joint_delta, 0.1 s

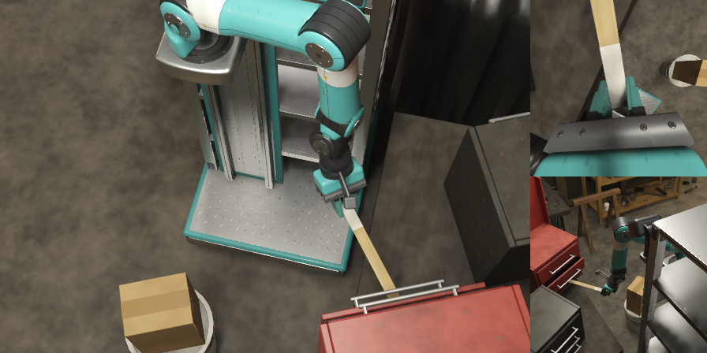R joints -68 58 125 15 -27 34, 441 256 117, 36 28 -89, 61 -79 0, 23. Torso joints 891. Camera 1045 300 1590, -39 -14 -91, -24 97 -5

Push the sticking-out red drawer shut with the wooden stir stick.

R529502463489522465477
